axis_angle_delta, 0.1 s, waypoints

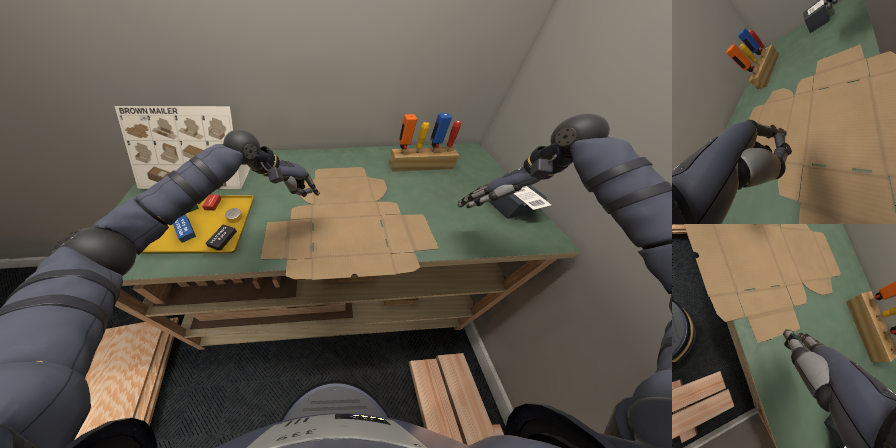R 511 -438 1052, -34 -25 -91, 72 55 -42, 30, tips 56 104 74, 27 143 97, 4 153 102, -18 145 97, -39 119 90. L 629 95 1025, -1 0 -100, -61 79 0, 0, tips 33 -78 94, 28 -106 124, 6 -40 64, -10 -38 59, -22 -38 55. Base. Head -2 49. Camera 130 -3 1474, 66 -2 -75, -3 -100 0

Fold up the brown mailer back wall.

right position: -0.2 0.0 0.1; rotation: 0.15 -0.29 -0.95 0.8; gripper: 3.0; thumb: 0.0 0.0 0.0; index: 0.0 0.0 0.0; middle: 0.0 0.0 0.0; ring: 0.0 0.0 0.1; little: -0.1 0.4 -0.5
left position: -0.1 0.0 0.1; rotation: -0.26 -0.38 -0.89 0.5; thumb: 0.0 0.0 0.0; index: 0.1 -0.4 -0.2; middle: 0.0 0.0 0.0; ring: 0.0 -0.1 0.0; little: 0.0 0.0 0.0
base: 3.6 0.2 7.2
head: -0.5 -0.8
